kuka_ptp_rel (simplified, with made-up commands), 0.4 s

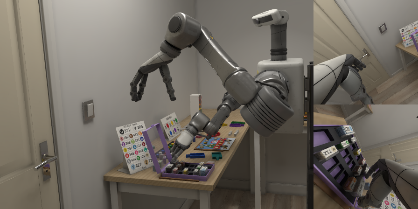R joints 46 52 -82 122 13 -37 6, 549 -63 56, 57 2 -82, 1 100 3, 40, tips 12 12 134, 17 87 135, 7 48 68, -12 47 60. L joints -17 85 61 130 96 -96 32, 394 515 455, 0 0 -100, -100 0 0, 104, tips 9 10 133, 25 -112 135, 7 -113 135, -11 -113 131. Torso joints 750. Base. Camera -41 1554 609, 38 -91 -16, -93 -37 -6

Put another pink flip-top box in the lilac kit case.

R: PTP_REL {A1 -0.74, A2 8.46, A3 2.65, A4 4.51, A5 2.97, A6 -0.54, A7 4.63}
R: GRIP(38.6)
R: SET_thumb({thumb_x 0.6, thumb_y 1.6, thumb_z 0.1})
R: SET_index({index_x -1.0, index_y 1.1, index_z 0.0})
R: SET_middle({middle_x 0.0, middle_y -0.8, middle_z 8.8})
R: SET_ring({ring_x 0.6, ring_y -1.8, ring_z 7.0})
L: PTP_REL {A1 0.02, A2 0.04, A3 0.09, A4 0.09, A5 0.06, A6 -0.06, A7 0.11}
